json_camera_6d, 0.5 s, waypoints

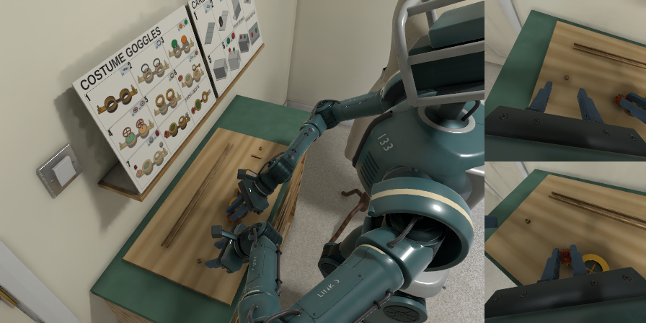R -32 162 1034, -68 65 34, -32 -68 66, 20. L -74 251 890, -60 37 71, 36 -67 65, 50. Base. Camera 911, 0 -70 -71
{"right": {"position": [-0.032, 0.162, 1.034], "rotation": [-0.661, -0.337, -0.671, -0.318, -0.683, 0.657], "gripper": 0.020}, "left": {"position": [-0.074, 0.251, 0.890], "rotation": [-0.715, -0.645, -0.270, 0.355, -0.667, 0.654], "gripper": 0.050}, "base": [0.000, 0.000, 0.000]}

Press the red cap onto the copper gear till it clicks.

{"right": {"position": [0.007, 0.083, 1.065], "rotation": [-0.738, -0.403, -0.541, -0.128, -0.704, 0.699], "gripper": 0.050}, "left": {"position": [-0.074, 0.250, 0.890], "rotation": [-0.715, -0.645, -0.270, 0.356, -0.667, 0.654], "gripper": 0.050}, "base": [0.000, 0.000, 0.000]}
